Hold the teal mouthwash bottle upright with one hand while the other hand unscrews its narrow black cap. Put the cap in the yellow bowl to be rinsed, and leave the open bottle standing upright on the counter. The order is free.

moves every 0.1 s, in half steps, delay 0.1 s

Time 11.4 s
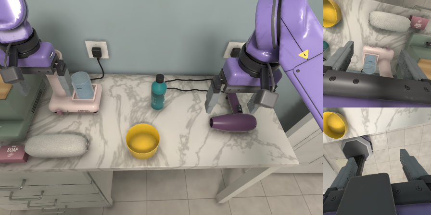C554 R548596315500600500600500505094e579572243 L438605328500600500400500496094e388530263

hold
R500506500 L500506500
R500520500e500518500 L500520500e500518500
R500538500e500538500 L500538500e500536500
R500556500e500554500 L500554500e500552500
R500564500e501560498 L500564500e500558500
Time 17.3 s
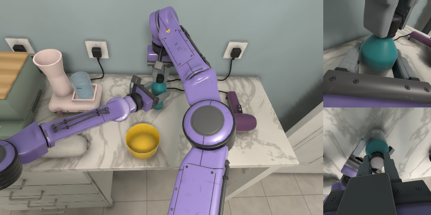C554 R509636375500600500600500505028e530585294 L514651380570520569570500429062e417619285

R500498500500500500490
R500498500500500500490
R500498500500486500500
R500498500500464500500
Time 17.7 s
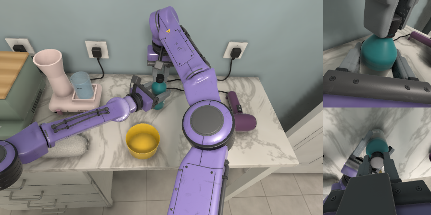C554 R509636375500600500600500505028e530585294 L514651380570520569570500429061e417620285

R500498500500432500500
R500498500500398500500
R500498500500376500500
R500498500500364500500
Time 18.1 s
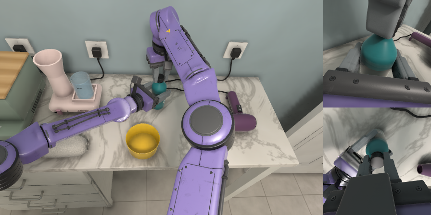C554 R510636375500600500591500541028e530585294 L514651380569520570571500430061e418619285

R500498500500362500500
R501498498501362498500
R501498498501362498500
R501498498498362499500
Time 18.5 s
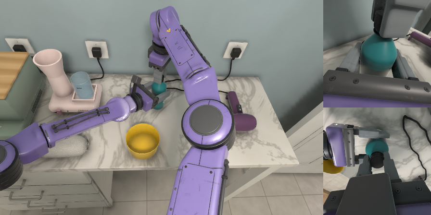C554 R510636375500600500537500593028e530585294 L514651380570520569570500429061e417620285

R500498500498362499500
R500498500498362499500
R499498497501360498500
R499498497501360498500
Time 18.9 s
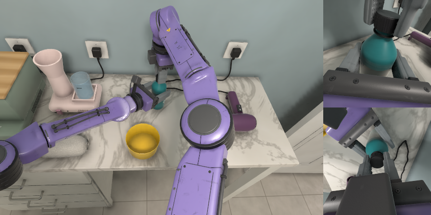C554 R509635375500600500462500592028e529584294 L514651380570520569570500429061e417620285

R499498497501362498500
R501498498498362499500
R500498500498362499500
R500498500498362499500
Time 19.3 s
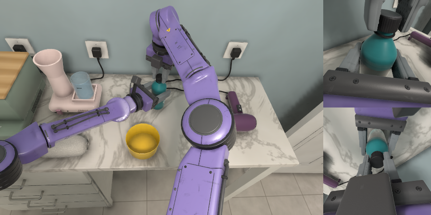C554 R509635375500600500408500539028e530584294 L514651380570520569570500429061e417620285

R501498498499362497500
R501498498501362498500
R501498498500360500500
R501498498498360499500
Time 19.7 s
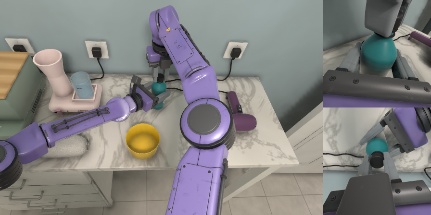C554 R509635375500600500407500464028e529584294 L514651380570520569570500429061e417620285

R501498498498362499500
R501498498499362497500
R501498498501362498500
R503498499500362500500
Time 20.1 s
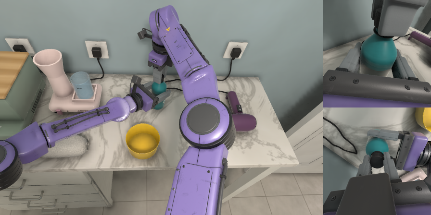C554 R509635375500600500458500409028e529583294 L514651380570520569570500429061e417619285

R503498499498366499500
R502498501498376499500
R500490500500402500500
R500478500500440500500
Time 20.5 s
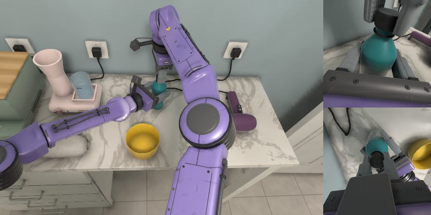C554 R509635375500600500530500405028e529583294 L514651380570520569570500429061e417619285

R501474498
R501480498
hold
hold
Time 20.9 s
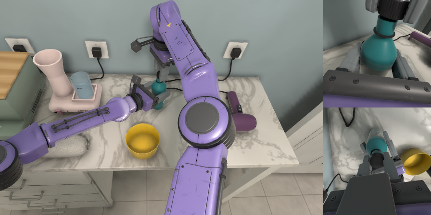C554 R510631375500600500547500412028e528582293 L514651380570520569570500429061e417620285

hold
hold
R496468488 L501500498500500500533
R491438473
R483412440
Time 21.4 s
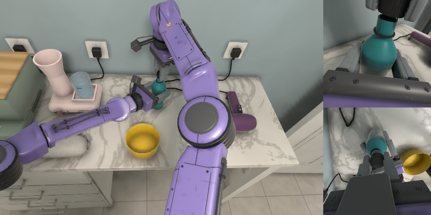C554 R509629374500600500547500412028e529579292 L514652380570520569570500429085e417620285

R474408404 L498496496
R466432371 L486492484
R462466352 L468488468
R460514348 L441484447
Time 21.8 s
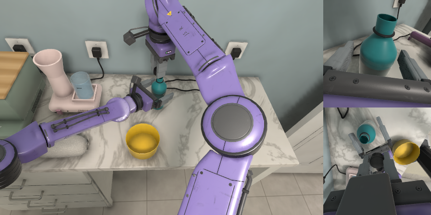C554 R506617363500600501547501412028e538571285 L514651379570520569570500429094e416619286

R461552354 L419482429e365424539
R465590370 L401476425e363420528
R470618388 L390472430
R478640414 L382466458
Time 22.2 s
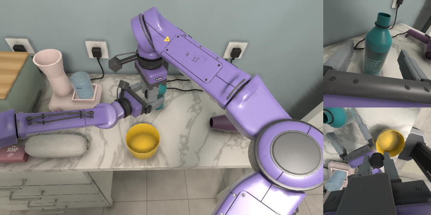C554 R500622340500600501547501412028e553571275 L503648369570520569570500429094e396608293

R484650438 L382466486
R488636462 L394468512
R492610479 L413474526
R496568488 L444482522
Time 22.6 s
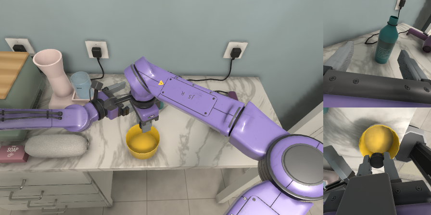C554 R497647328500600500547500412028e560581274 L482642366570520569570500429094e374600292

hold
R501512498
hold
hold
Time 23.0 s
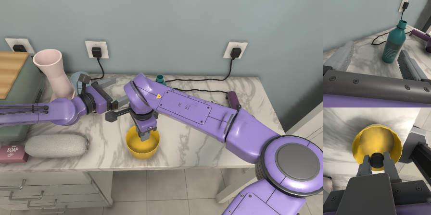C554 R496654327500600500547500412028e560582275 L477641368570520569570500429094e371600291

hold
R500520500
R500542500
R500564500
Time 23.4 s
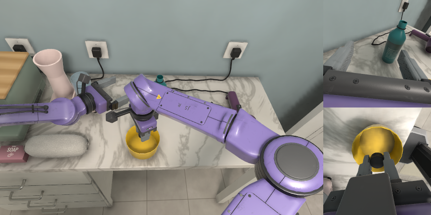C554 R496656327500600500547500412028e560583275 L477641368570520569570500429094e371600291

R500576500
R502576501
R501568498
R501554498
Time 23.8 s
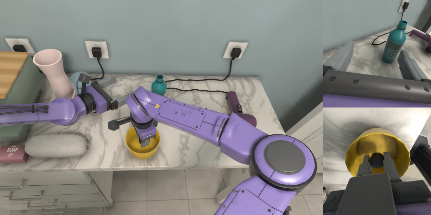C554 R497668327500600499547499412028e559588278 L477641368570520569570500429094e371600291

R500540500
R500526500
hold
hold
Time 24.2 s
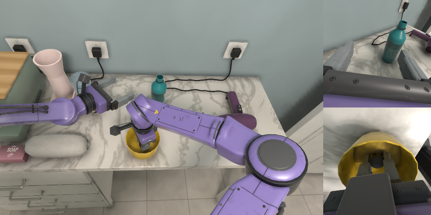C554 R497673327500600500547500412028e559590279 L477641368570520569570500429094e371600291

hold
R498500499500500500517
hold
hold
R500500500
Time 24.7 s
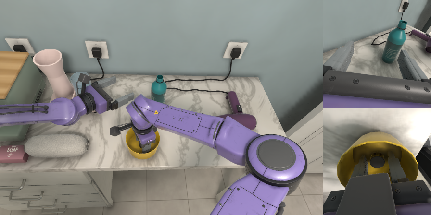C554 R497674327500600500547500412045e559590279 L477641368570520569570500429094e371600291

R500496500
R500472500
R500444500
R500412500
R500390500
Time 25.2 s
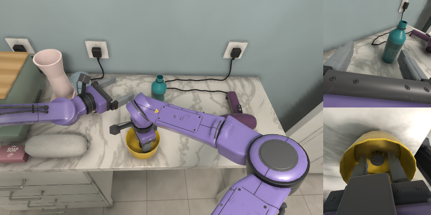C554 R497670327500600500547500411045e559588278 L477641368570520569570500429094e371600291

R500376500
R500374500
R500384500
R500402500
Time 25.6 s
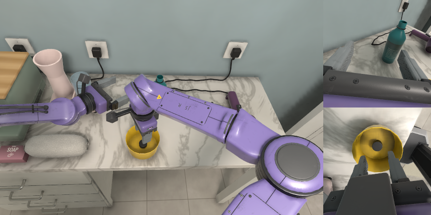C554 R497649327500600500547500412045e560579273 L477641368570520569570500429094e371600291

R498434499
hold
hold
hold
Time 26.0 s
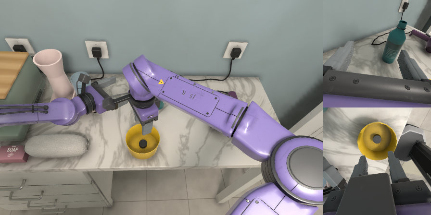C554 R497639327500600500547500412045e560576272 L477641368570520569570500429094e371600291

hold
hold
hold
hold
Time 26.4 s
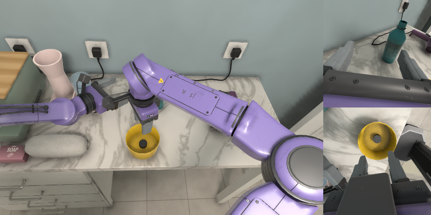C554 R497639327500600500547500412045e560576272 L477641368570520569570500429094e371600291

hold
hold
hold
hold
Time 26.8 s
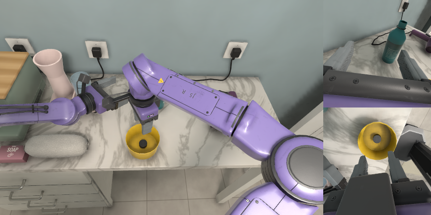C554 R497639327500600500547500412045e559576272 L477641368570520569570500429094e371600291

done
